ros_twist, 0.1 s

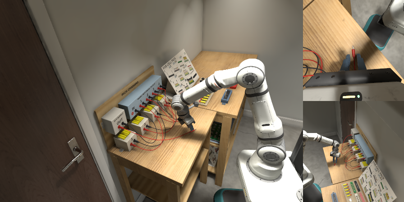R 432 -180 43, -28 -19 -94, -54 84 0, 21. Base. Camera 454 681 821, 18 -81 -55, -98 -14 -12

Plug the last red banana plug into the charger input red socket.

twist: {linear: {x: -0.007, y: -0.002, z: -0.024}, angular: {x: 0.00, y: 0.00, z: 0.00}}
gripper: {position: 0.021}
cmd_vel: {linear: {x: 0.000, y: 0.000}, angular: {z: 0.00}}
